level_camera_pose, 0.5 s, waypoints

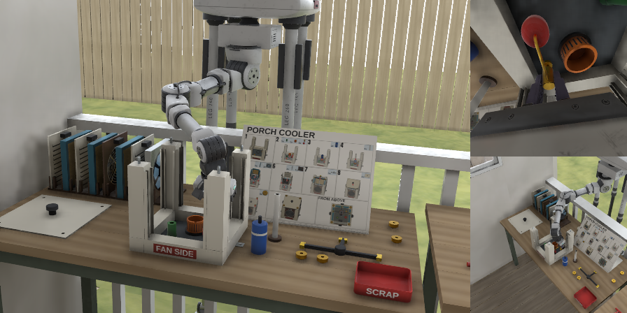R -31 602 1412, 8 96 26, -96 1 27, 21. Base. Camera 658, 1 29 96, 100 -3 0
R492650603508596526404501527021 B500500500

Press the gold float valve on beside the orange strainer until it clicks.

R492654603508596526404501527000
